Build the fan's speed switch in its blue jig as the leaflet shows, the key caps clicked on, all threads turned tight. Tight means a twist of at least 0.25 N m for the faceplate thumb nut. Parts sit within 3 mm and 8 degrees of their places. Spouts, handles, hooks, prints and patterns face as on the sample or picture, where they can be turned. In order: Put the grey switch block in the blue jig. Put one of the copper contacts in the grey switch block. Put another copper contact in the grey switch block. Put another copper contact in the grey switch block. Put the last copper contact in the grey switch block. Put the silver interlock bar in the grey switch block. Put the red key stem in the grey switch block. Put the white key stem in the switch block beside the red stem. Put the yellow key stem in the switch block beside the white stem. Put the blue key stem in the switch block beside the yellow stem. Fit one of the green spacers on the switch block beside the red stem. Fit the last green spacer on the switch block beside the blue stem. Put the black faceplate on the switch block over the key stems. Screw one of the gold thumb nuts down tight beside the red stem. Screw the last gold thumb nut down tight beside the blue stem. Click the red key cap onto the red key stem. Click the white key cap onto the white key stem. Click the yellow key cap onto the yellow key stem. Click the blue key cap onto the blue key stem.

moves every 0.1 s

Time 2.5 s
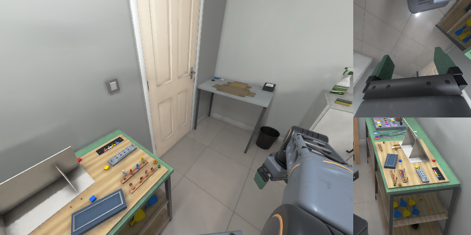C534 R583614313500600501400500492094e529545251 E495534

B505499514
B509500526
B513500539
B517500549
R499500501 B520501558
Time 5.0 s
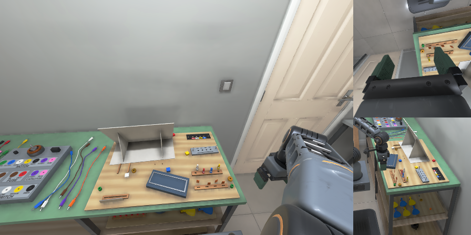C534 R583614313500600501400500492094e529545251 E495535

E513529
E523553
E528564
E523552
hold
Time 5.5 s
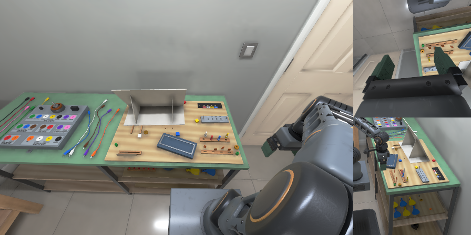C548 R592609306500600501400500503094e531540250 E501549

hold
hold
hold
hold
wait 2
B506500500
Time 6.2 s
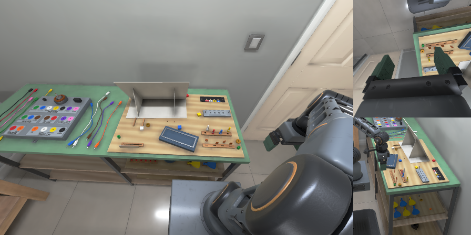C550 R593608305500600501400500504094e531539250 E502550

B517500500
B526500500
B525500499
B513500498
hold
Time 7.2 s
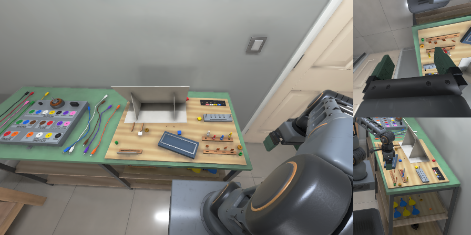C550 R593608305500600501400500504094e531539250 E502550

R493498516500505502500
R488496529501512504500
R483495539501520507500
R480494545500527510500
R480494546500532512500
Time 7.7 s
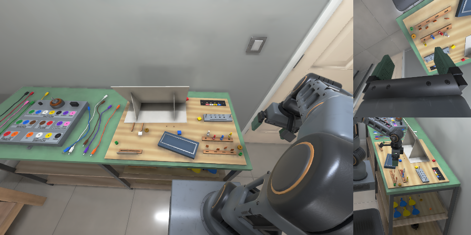C550 R585606323489599503408489537094e539538255 E502550

R480493546499534513500
R479494546497534514500
R479494546495534514500
R479493546494534514500
R479493546493533515500
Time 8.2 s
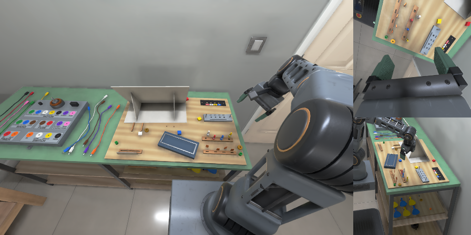C550 R574602347468594509451476583094e548539269 E502550

R479493547492532515500
R480493547490531516500
R480493546489531516500
R480493546488531516500
R479493546487530516500
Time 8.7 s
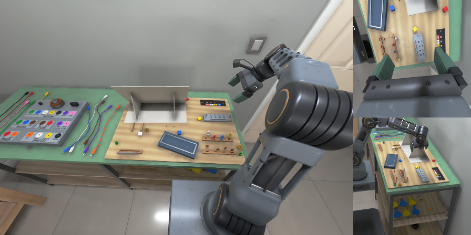C550 R563599371449585514509489599094e554544286 E502550

R480493546485529517500
R480493546484528518500
R480492546482527518500
R480492546482526518500
R480492547483522516500
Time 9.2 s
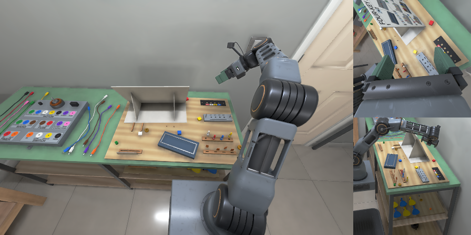C550 R553595395432571519551529581094e558555305 E502550

R481493544485518514500
R486495534490512509500
R492497523495507505500
R496497511
hold
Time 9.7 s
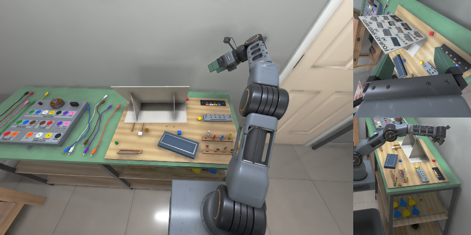C550 R547592408427565520558545568094e559567317 E502550

hold
hold
hold
hold
R502506498501499499470
R504515494502498496500
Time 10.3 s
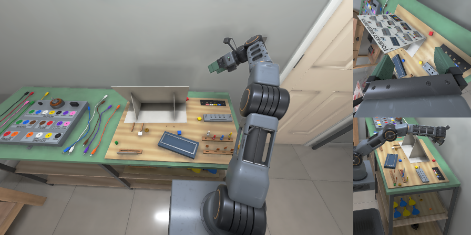C550 R548594408427565520558543569094e559567317 E502550

R507527489503494491500
R509537485505490485500
R511545483507487481500
R512548481507484478500
R513548481506482477500
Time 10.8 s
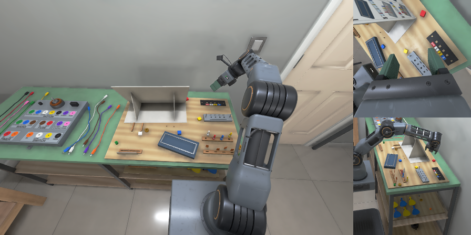C550 R553616399447583515551518584064e557561313 E502550

R513548481505482477500
R513548481503481478500
R513548480502480478500
R514548481500480478500
R513546481499480479500
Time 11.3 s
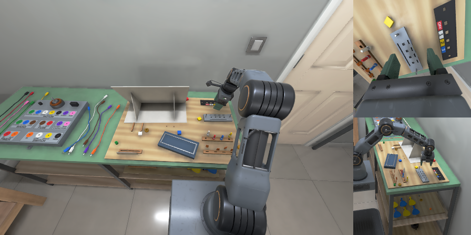C550 R560641389480598505521499598064e553559311 E502550

R512543482498482482500
R511540484498484484500
R508530487498489489500
R505519492499495495500
R503509496
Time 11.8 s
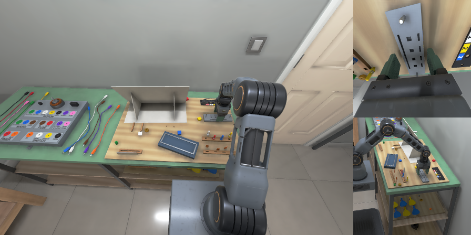C550 R564658383500600500500500600064e552561314 E502550

hold
hold
hold
R500503501
R500507502
R500509501
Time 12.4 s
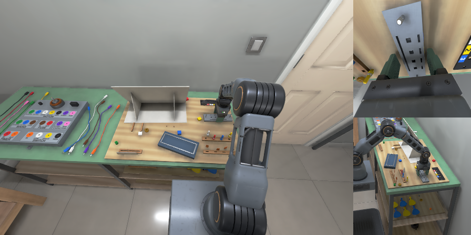C550 R565660383500600500501500600064e552562315 E502550

R500507501
R501505501
hold
R500501500
R500500499500499499460
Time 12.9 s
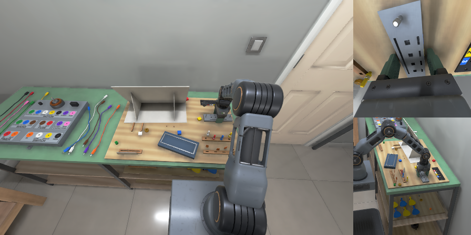C550 R565662383500600500501500600064e552563316 E502550

R500500500500499499460
R500500500500500500460
hold
R500500500500500500460
R500500500500500500490
R500500500500500500490
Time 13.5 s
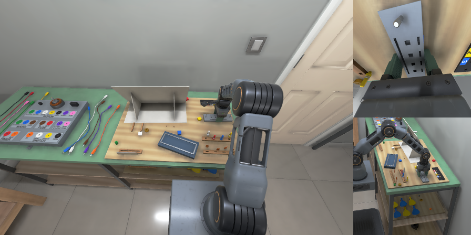C550 R565662383500600500500500600052e552563316 E502550

R500500500500500500490
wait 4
R500492499500499500500
R499483498500495500500
R495472495500482500500
R491468490499470500500
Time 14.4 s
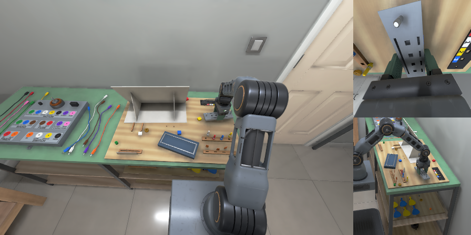C550 R563654382500600500483500598052e551560312 E502550

R487472484499462500500
R484480479500460501500
R481489476500459501500
R480495475499459500500
R479499476499459500500
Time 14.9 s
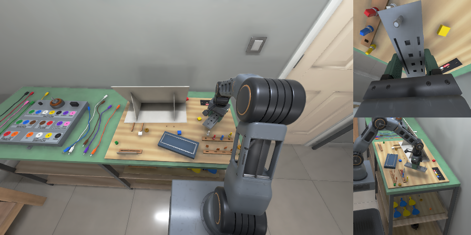C550 R554646370501600500421501561052e547550301 E502550

R478500477500459501500
R477500477500459501500
R475500478500459500500
R474500480499459500500
R473501482499459501500
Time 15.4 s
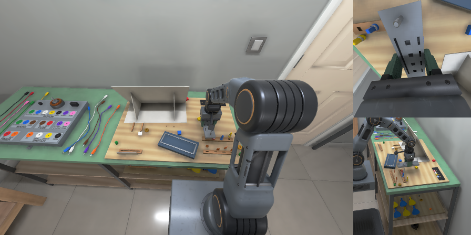C550 R541647359501600500400501490052e542545293 E502550

R472501484499459501500
R471500486500459501500
R470500488500459500500
R469501488500459500500
R468502488500460501500
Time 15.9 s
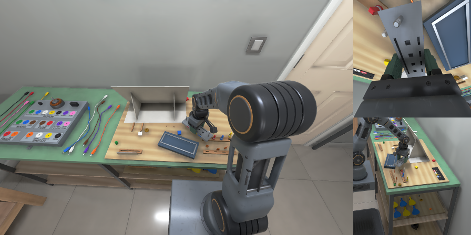C550 R525647352501600500434501425052e537544288 E502550

R467503488500463501500
R473506491500473500500
R481507494500485500500
R491505497
hold
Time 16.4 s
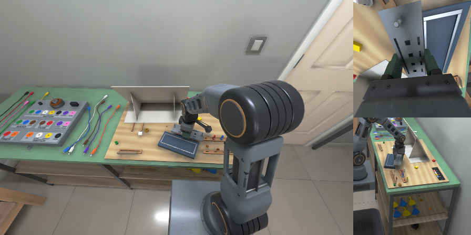C550 R514650348500600500463500407052e533544288 E502550

R500500500
hold
R499500499
R494500494501500500500
R488500488502500500500
R479502479504499500500
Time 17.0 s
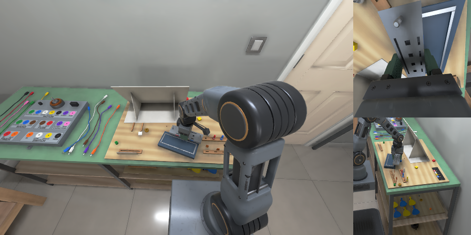C550 R511650345500600503463503407052e532543286 E502550

R473504474506499500500
R476507477505500500500
R484509484
R492507492
hold
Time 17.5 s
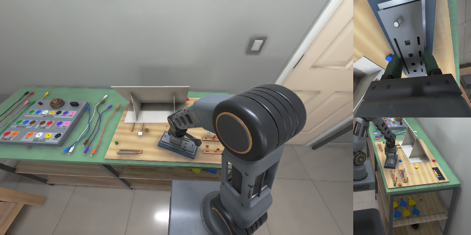C550 R502654336500600508463508407052e529542282 E502550

hold
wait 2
R500501501
R500504500
R501503499
R501501497
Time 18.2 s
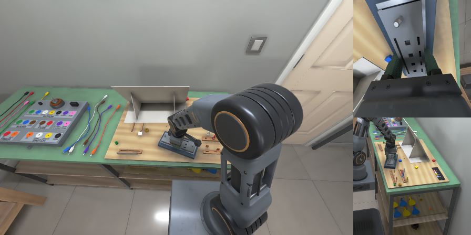C550 R502655336500600508463507407052e529543283 E502550

R501501498500500499500
R501502499499500498500
R501503499496500499500
R500504500493500501500
R500504500494500502500
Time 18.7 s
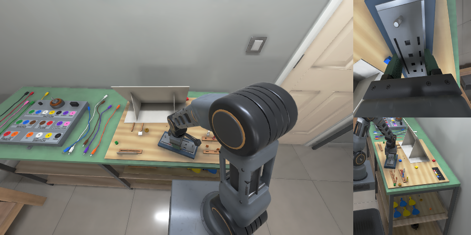C550 R502656336501600503463503407052e528543285 E502550

R500503500
hold
R500501500
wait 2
R500501500499500500510
R500501500499500500507
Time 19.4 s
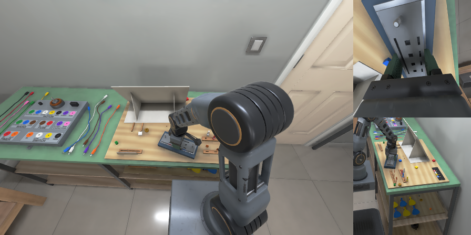C550 R502657336499600501463501407052e528544286 E502550

hold
hold
hold
hold
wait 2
R501493500
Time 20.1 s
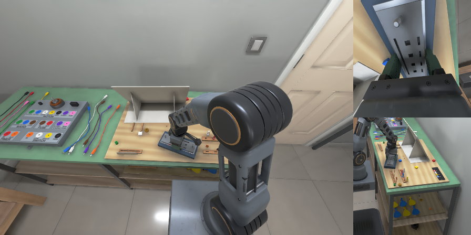C550 R502657336500600501463500407059e528544286 E502550

R502485500
R508474500
R516468500500499500460
R531474499500499500460
R545485498500500500460
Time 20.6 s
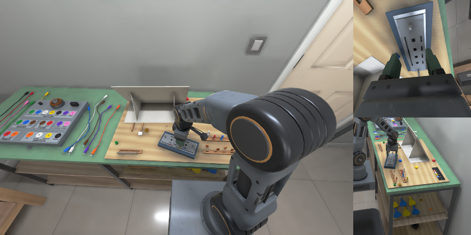C550 R509645336499600501464501407057e535540276 E502550

R554498497499500500460
R557508497499499499466
R549519498500499499500
R538526498
R523525498
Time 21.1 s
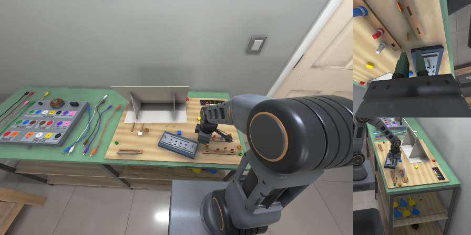C550 R535650335499600500464500407019e540540276 E502550

R511520499
R503511500
hold
hold
hold
hold
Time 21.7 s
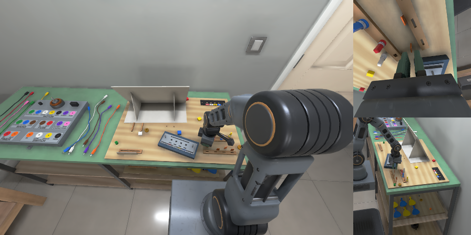C550 R537655334500600501464501407014e541541280 E502550

hold
R500505500500502500500
R500511500500504500500
R500512501500504500500
R500510501
R500507500500501500500
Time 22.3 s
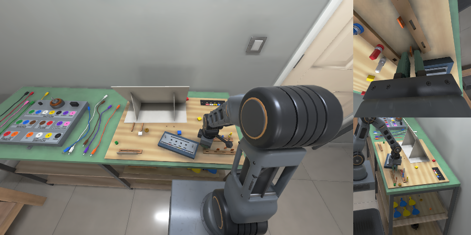C550 R537659335500600501460501408014e540542284 E502550

R500504500
R500502500
hold
R500500500
R500499500500500500486
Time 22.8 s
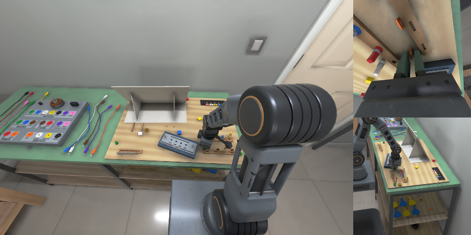C550 R537661335500600500460500408014e540542285 E502550

hold
R500500500
hold
hold
hold
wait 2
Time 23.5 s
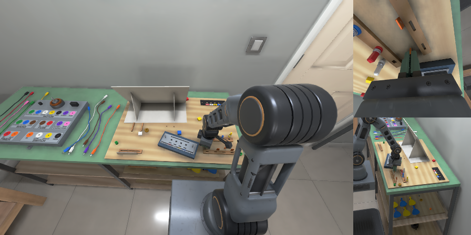C550 R537661335500600500460500408002e540542285 E502550

R500493500
R499485500
R496472499
R490464498
R477464496500499500500
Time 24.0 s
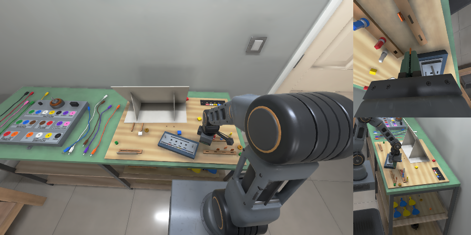C550 R535650334500600501460501408002e540539275 E502550

R463471494500498500500
R452482492500498500500
R448494491
R453508491499499500500
R464518493
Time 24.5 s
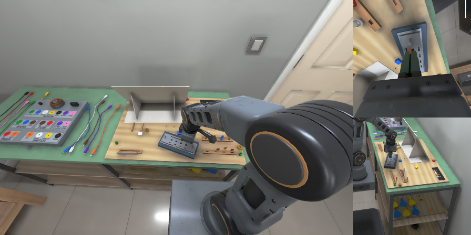C550 R512643330501600500462501407002e537539270 E502550

R479520497500499501500
R491518499
R498511499
hold
hold
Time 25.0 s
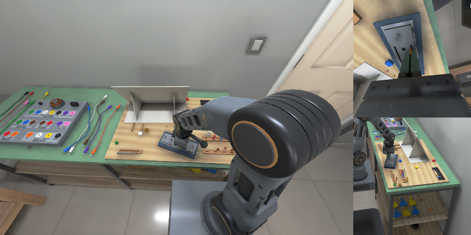C550 R507650329500600500463500407002e533540276 E502550

hold
R500503500
R500505500
R500507500
R500507500
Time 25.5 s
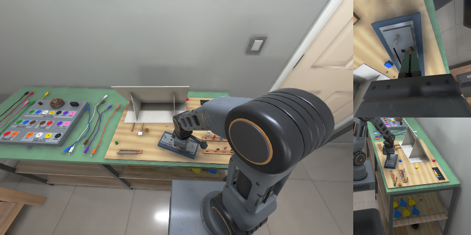C550 R507652329500600500463500407002e533540277 E502550

R500505499
hold
hold
R500504500
R500508500
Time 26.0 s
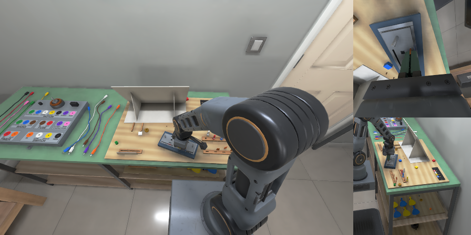C550 R507653329500600501463500407002e532541278 E502550

R500511500
R500511500
R500509500
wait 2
R500505500
R500501500500500500512
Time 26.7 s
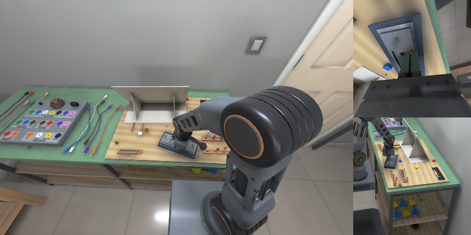C550 R507654329500600500463500407002e532541279 E502550

R500500500
hold
hold
hold
hold
R501492500
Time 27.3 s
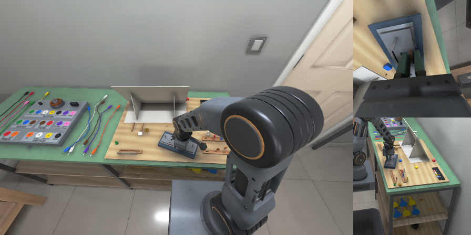C550 R507654329500600501463501407014e532541279 E502550

R504484500500499500500
R515477500500497500500
R529475500500494500500
R546483500499490500500
R558494500499488500500
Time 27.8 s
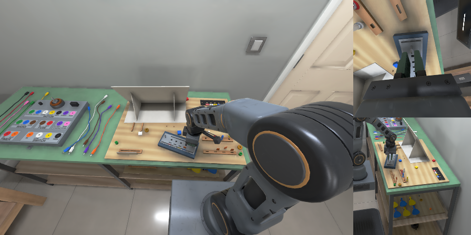C550 R521644329500600500473500404014e539538269 E502550

R563502501500487500500
R563507500500487500500
R556515500500488500500
R546523500500490499500
R529524500500493499500
